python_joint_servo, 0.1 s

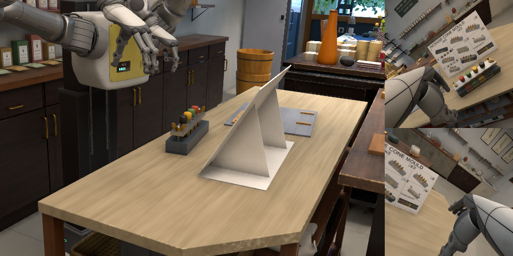R joints 92 103 -74 98 -81 67 -162, 561 -451 1144, 0 0 -100, 100 0 0, 104, tips 9 -10 133, 25 112 135, 6 113 135, -11 113 131. L joints 135 28 -83 144 101 -85 159, 340 -58 1058, 0 0 -100, -95 -32 0, 30, tips 13 -19 134, 16 -83 135, 7 -47 80, -11 -43 71. Torso joints 649. Base. Camera 1300 -1254 1337, -54 78 -31, 81 58 4
right.servo_j([1.599, 1.794, -1.297, 1.708, -1.419, 1.173, -2.829])
right.gripper.move(0.104)
right.move_thumb(0.009, -0.010, 0.133)
right.move_index(0.025, 0.112, 0.135)
right.move_middle(0.006, 0.113, 0.135)
right.move_ring(-0.011, 0.113, 0.131)
left.servo_j([2.358, 0.493, -1.456, 2.517, 1.756, -1.480, 2.770])
left.gripper.move(0.030)
left.move_thumb(0.013, -0.019, 0.134)
left.move_index(0.016, -0.083, 0.135)
left.move_middle(0.007, -0.047, 0.080)
left.move_ring(-0.011, -0.043, 0.071)
torso.move(0.649)
base.move(0.000, 0.000, 0.000)

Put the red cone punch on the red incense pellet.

finish()
